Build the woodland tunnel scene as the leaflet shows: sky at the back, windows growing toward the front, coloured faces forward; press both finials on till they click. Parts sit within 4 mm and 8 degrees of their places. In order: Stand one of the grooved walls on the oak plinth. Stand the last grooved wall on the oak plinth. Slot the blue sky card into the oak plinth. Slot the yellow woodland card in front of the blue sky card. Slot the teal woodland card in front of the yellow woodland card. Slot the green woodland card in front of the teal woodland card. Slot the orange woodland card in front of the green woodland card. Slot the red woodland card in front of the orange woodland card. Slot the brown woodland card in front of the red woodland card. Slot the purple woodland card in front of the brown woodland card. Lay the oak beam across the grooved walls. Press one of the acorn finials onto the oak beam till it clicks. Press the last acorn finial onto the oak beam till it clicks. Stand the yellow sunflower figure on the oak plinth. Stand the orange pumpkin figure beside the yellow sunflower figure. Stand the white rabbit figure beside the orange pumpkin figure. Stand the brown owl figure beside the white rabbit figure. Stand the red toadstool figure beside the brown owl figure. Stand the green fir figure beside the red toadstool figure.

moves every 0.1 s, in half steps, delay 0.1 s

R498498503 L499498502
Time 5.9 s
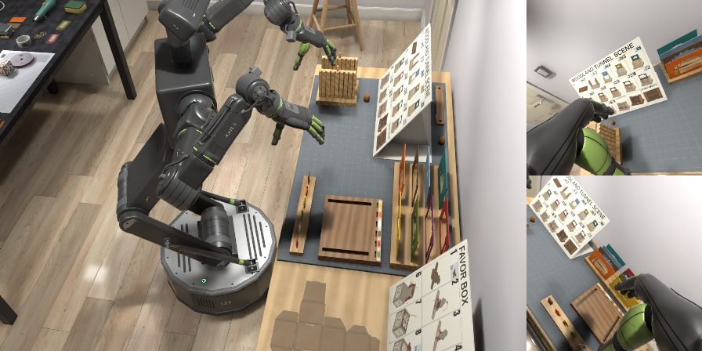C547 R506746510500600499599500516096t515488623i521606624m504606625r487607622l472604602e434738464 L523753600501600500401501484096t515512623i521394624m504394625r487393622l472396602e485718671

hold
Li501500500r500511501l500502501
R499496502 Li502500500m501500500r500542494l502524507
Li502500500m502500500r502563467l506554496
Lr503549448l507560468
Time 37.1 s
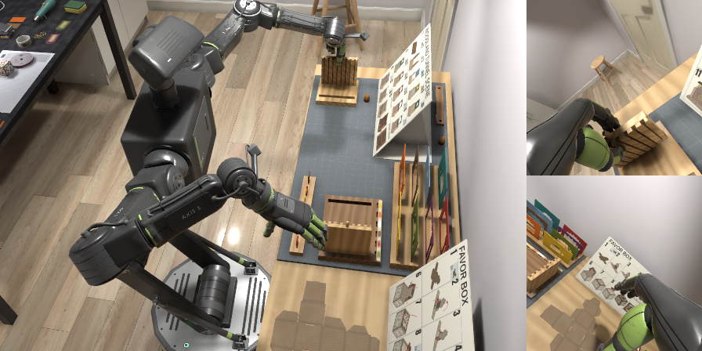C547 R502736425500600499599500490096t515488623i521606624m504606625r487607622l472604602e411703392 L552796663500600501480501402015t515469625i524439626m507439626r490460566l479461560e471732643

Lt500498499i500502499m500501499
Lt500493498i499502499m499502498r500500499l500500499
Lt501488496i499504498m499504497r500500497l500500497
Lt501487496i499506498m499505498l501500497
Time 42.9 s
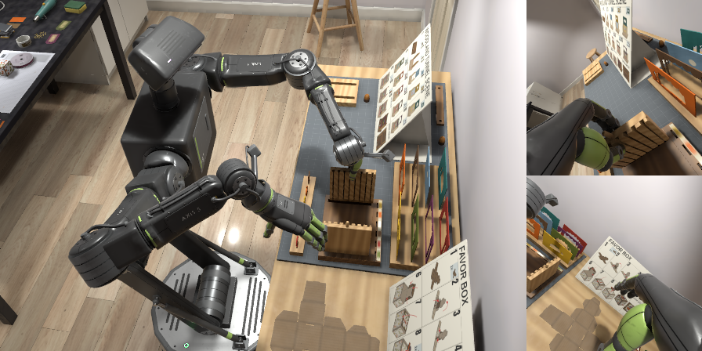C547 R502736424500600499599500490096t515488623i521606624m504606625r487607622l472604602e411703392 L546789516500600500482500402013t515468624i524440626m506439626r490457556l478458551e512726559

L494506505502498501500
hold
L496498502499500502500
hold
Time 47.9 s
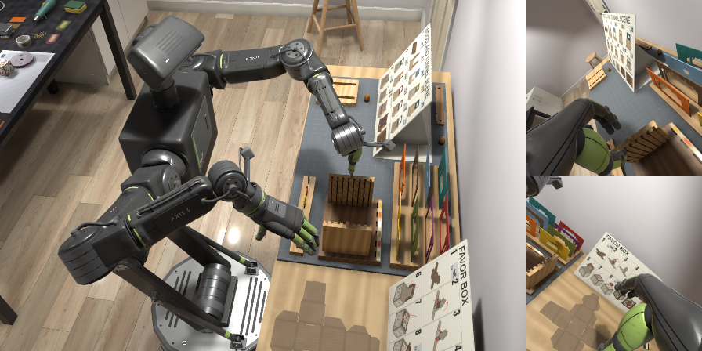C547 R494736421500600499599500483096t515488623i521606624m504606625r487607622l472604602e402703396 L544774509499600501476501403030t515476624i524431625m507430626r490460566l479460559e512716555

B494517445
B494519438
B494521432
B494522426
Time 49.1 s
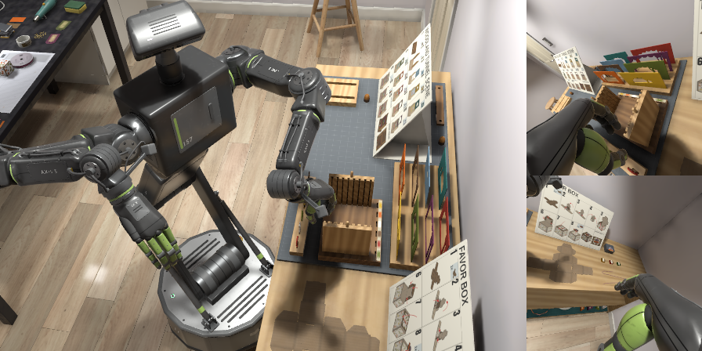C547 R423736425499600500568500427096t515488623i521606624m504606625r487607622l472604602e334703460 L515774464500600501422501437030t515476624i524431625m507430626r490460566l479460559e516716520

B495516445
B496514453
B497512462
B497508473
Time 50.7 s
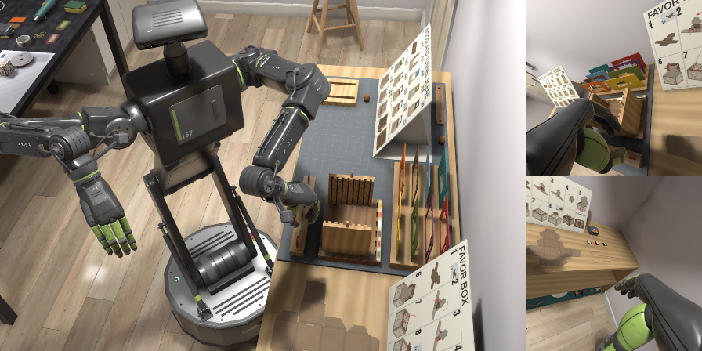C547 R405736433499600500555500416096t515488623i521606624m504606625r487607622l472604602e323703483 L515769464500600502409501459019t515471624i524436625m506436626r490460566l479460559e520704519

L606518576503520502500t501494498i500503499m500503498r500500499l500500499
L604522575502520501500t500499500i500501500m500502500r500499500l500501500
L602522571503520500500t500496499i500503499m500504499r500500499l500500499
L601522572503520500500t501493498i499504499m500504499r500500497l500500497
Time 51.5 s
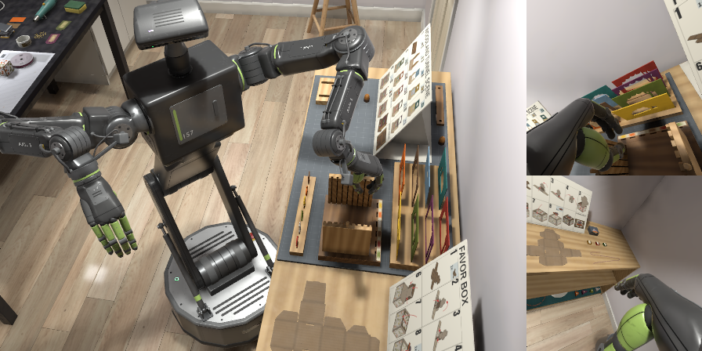C547 R405736433499600500555500416096t515488623i521606624m504606625r487607622l472604602e323703483 L559779495500600506401500488015t515468624i523438625m506438625r490460566l478461559e550709559

L604524572503520500500e537550605
L602522571503520500500e530560604
L602524574503520500500e519560602
L602522574501520498500
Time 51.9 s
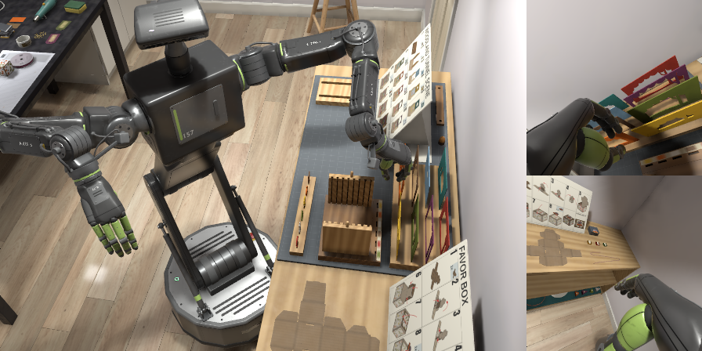C547 R405736433499600500555500416096t515488623i521606624m504606625r487607622l472604602e323703483 L579783508500600508400500501016t515469625i523438625m506438625r490460566l478461559e555720581

L602522574501520498500
L598520570501520498500
L588520563501518498500
L570514550501514498500
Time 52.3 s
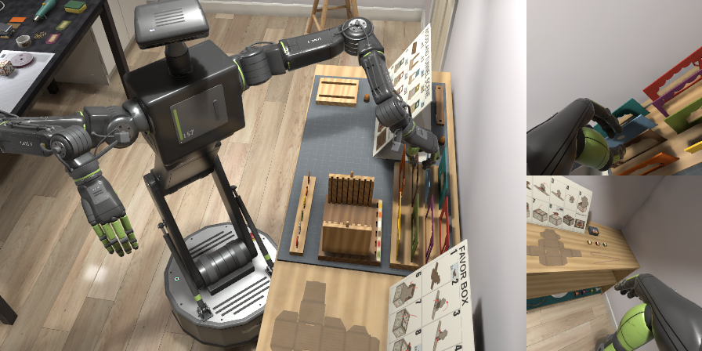C547 R405736433499600500555500416096t515488623i521606624m504606625r487607622l472604602e323703483 L602789524501600509401500516016t515469625i523438625m506438625r490460566l478461559e555727597

L550508537501510498500
L524502518
hold
L497496500
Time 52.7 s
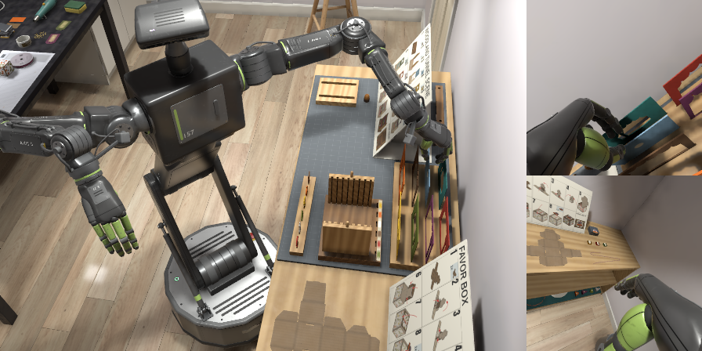C547 R405736433499600500555500416096t515488623i521606624m504606625r487607622l472604602e323703483 L607790528502600509402500520016t515469625i523438625m506438625r490460566l478461559e554729600

hold
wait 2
L497498500
L494498498
hold
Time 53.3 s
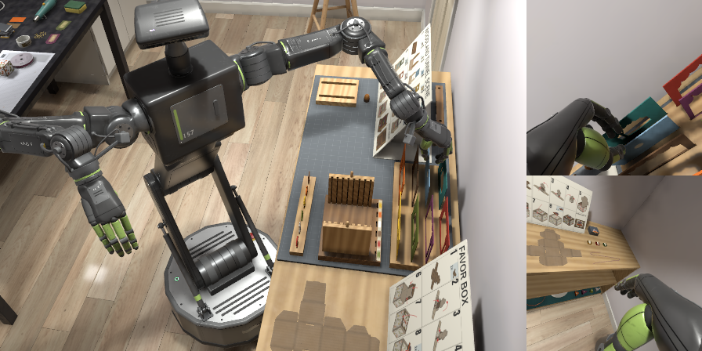C547 R405736433499600500555500416096t515488623i521606624m504606625r487607622l472604602e323703483 L606790527502600509402500520016t515469625i523438625m506438625r490460566l478461559e554729600

hold
hold
L494512501
L493528500498500499500t500498500
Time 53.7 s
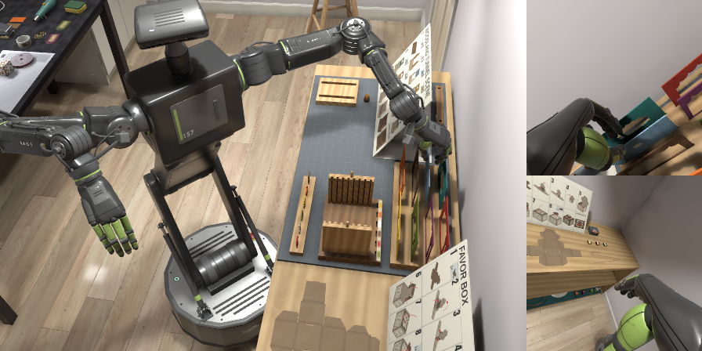C547 R405736433499600500555500416096t515488623i521606624m504606625r487607622l472604602e323703483 L606792527502600509402500520016t515469625i523438625m506438625r490460566l478461559e554729600

L494534501t500499500i500502500m500502500
L497528500t500499500
L499516502m500501500
L499504502
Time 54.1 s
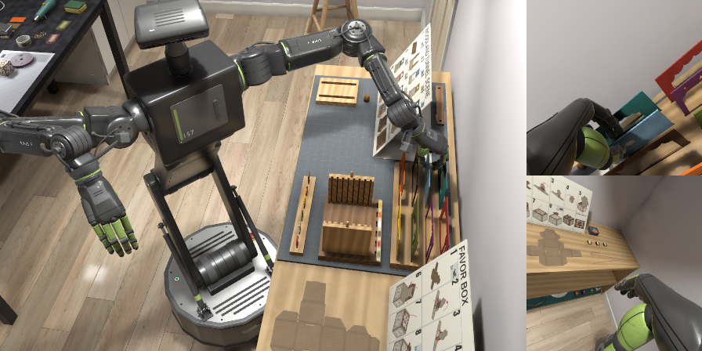C547 R405736433499600500555500416096t515488623i521606624m504606625r487607622l472604602e323703483 L606797527503600509402501520013t515467625i523440625m506439625r490460566l478461559e555731599

hold
Lt500494500i500505500m500505500
hold
Lt500494500i500505500m500505500
Lt500494500i500505500m500505500
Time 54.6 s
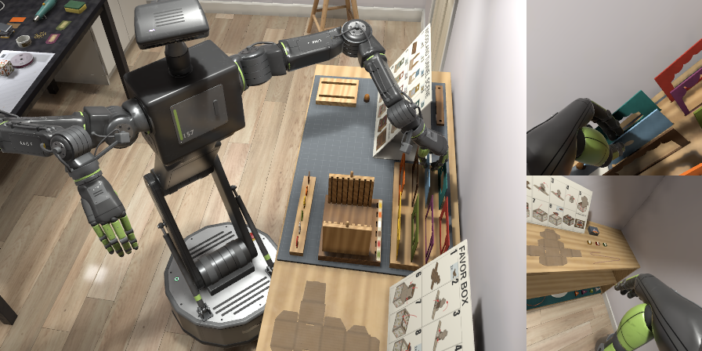C547 R405736433499600500555500416096t515488623i521606624m504606625r487607622l472604602e323703483 L606797527503600509402501520004t515462625i523444625m506443625r490460566l478461559e555731599

Lt500495500i500505500m500505500
Lt500497499i500501499m500500499
Lt501493497i499502498m500501498r500500499l501500499
Lt501492497r500500497l501500497
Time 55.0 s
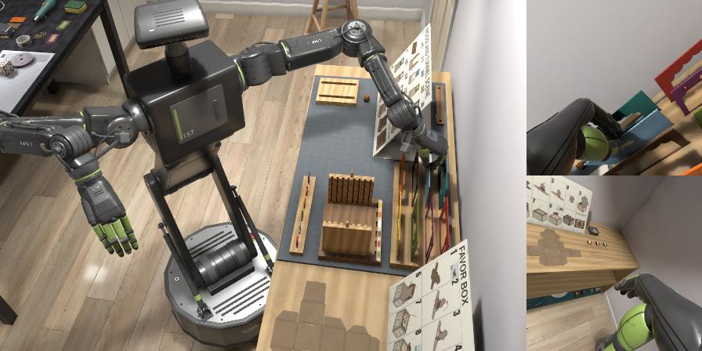C547 R405736433499600500555500416096t515488623i521606624m504606625r487607622l472604602e323703483 L605797527503600509402501520000t515460625i524446626m506446625r490460566l478461559e555731599

Li499504499m500503499
L497492500t500494498r500500497l500500497
L497470500r500500497
L499440502
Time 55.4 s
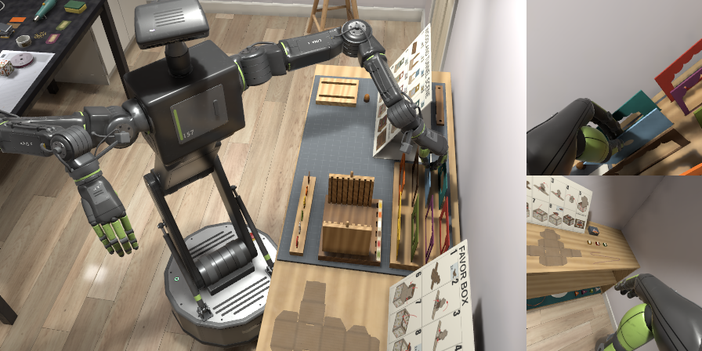C547 R405736433499600500555500416096t515488623i521606624m504606625r487607622l472604602e323703483 L605795527503600509402501520000t515459624i524446626m507446625r490460562l479461556e554731599

L499408502r500499498l500499498
L499384502
L496372499500502500500
L491370496500510500500t501494498r499499499e497468498
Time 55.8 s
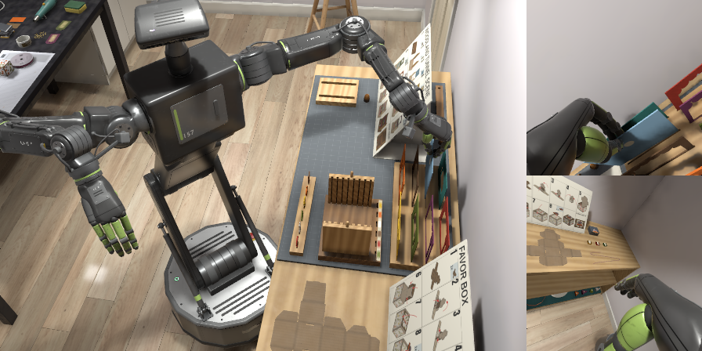C547 R405736433499600500555500416096t515488623i521606624m504606625r487607622l472604602e323703483 L605773527503600508402501520000t515459624i523446626m507446625r490459560l479460554e554727601

L471380489500530500500
L452402484500550500500
L440440480500566500500
L434470478500574500500
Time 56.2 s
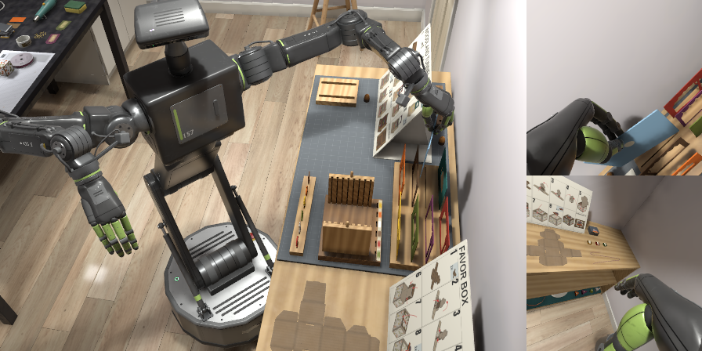C547 R405736433499600500555500416096t515488623i521606624m504606625r487607622l472604602e323703483 L598753524505600507411501545000t515459624i523446626m507446625r490458559l478460554e552724604

L432492477500576500500
L432498477500576500500
L432500477500576500500
L431498476500578500500
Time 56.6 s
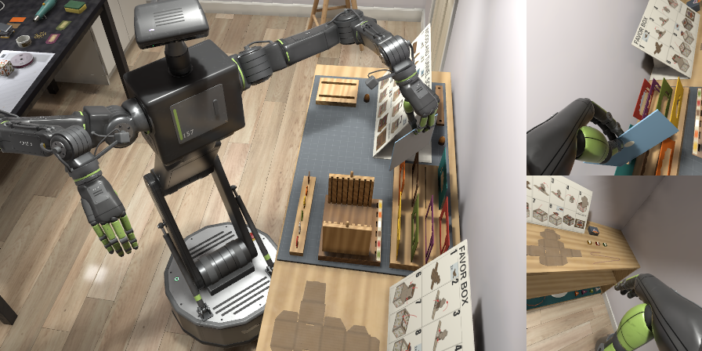C547 R405736433499600500555500416096t515488623i521606624m504606625r487607622l472604602e323703483 L584751519509599505449501586000t515459624i523446626m507446625r490458559l478460554e551727609

L431498476500578500500
L431500476499578502500e503492490
L433500476499576502500e504486485
L433500476497576500500
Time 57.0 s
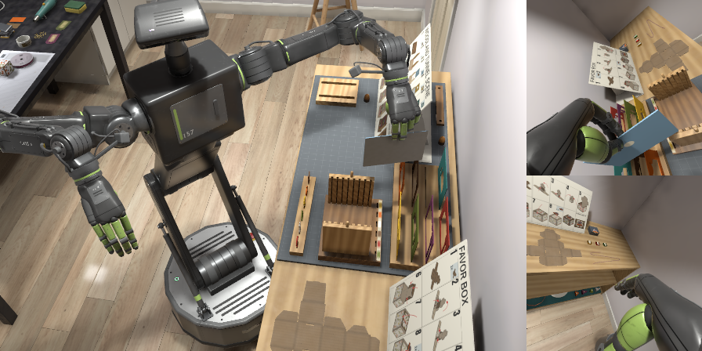C547 R405736433499600500555500416096t515488623i521606624m504606625r487607622l472604602e323703483 L568751513511599499511500599000t515459624i523446626m507446625r490458559l478460554e551726607

L433500476498576499500
L432500477500576500500
L432498477500576500500
L432500477500576500500
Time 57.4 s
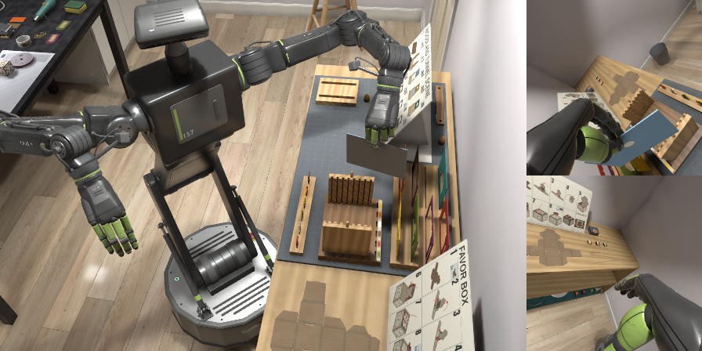C547 R405736433499600500555500416096t515488623i521606624m504606625r487607622l472604602e323703483 L554751508509599492564500577000t515459624i523446626m507446625r490458559l478460554e554723598

L433500476500576500500e508478436
L433498476498576499500e505476429
L432498477498576499500e503480425
L432500477498576499500e501486418
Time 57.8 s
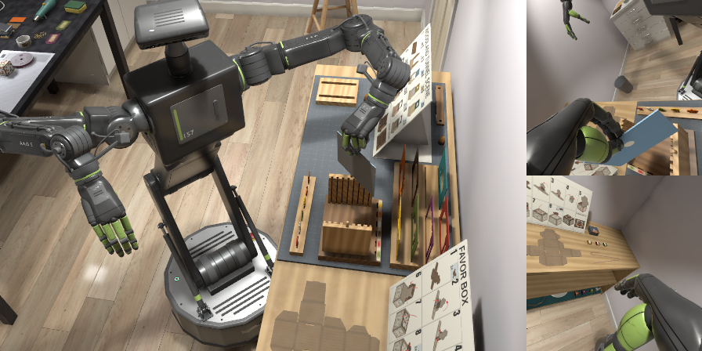C547 R405736433499600500555500416096t515488623i521606624m504606625r487607622l472604602e323703483 L539751502504599489595500531000t515459624i523446626m507446625r490458559l478460554e555719584

L437504478498574499500e496490418
L443512480500566500500e492492427
L461530489500544500500
L482542497500520500500
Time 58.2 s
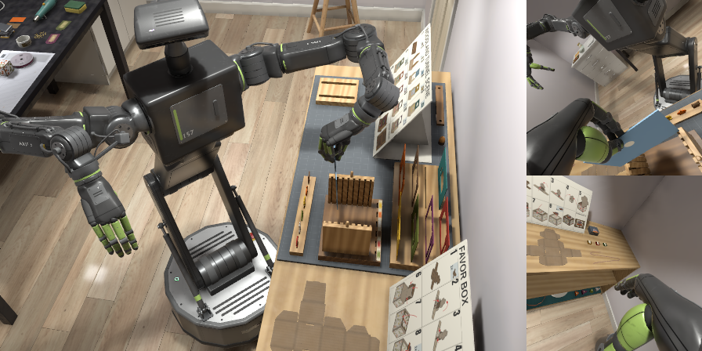C547 R405736433499600500555500416096t515488623i521606624m504606625r487607622l472604602e323703483 L528754497499599488599499487000t515459624i523446626m507446625r490458559l478460554e554717569

L495530504
hold
hold
hold
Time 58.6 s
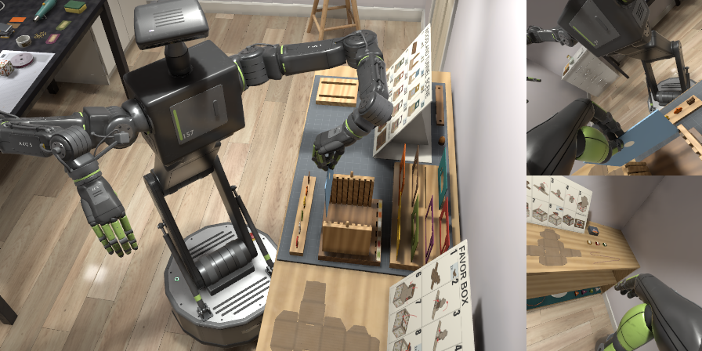C547 R405736433499600500555500416096t515488623i521606624m504606625r487607622l472604602e323703483 L527759497498599488598500482000t515459624i523446626m507446625r490458559l478460554e555719568

hold
hold
L500500503
L502500504
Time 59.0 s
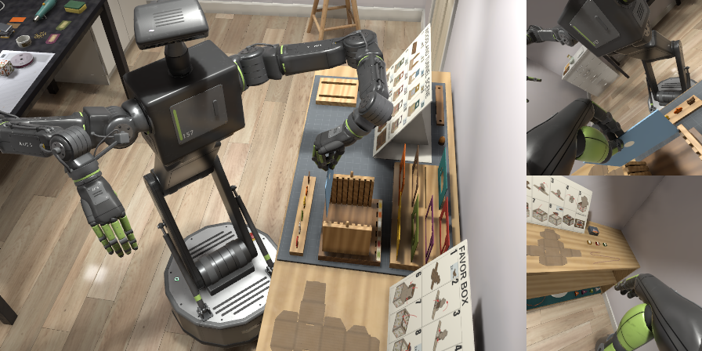C547 R405736433499600500555500416096t515488623i521606624m504606625r487607622l472604602e323703483 L527759497498599488598499482000t515459624i523446626m507446625r490458559l478460554e555719568

hold
hold
hold
L497504500497498500500
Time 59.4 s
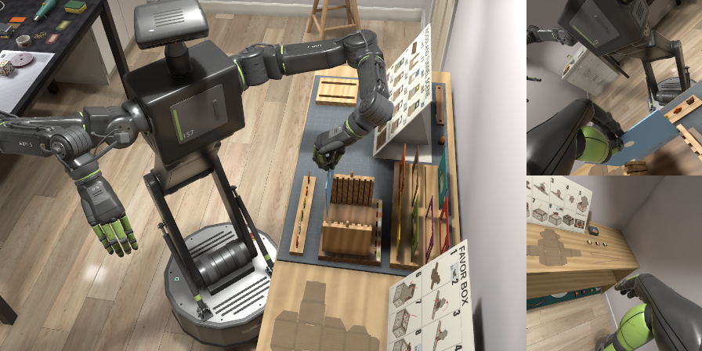C547 R405736433499600500555500416096t515488623i521606624m504606625r487607622l472604602e323703483 L527759497498599488598499482000t515459624i523446626m507446625r490458559l478460554e555719568

L494510501
L496508502
hold
L500504503
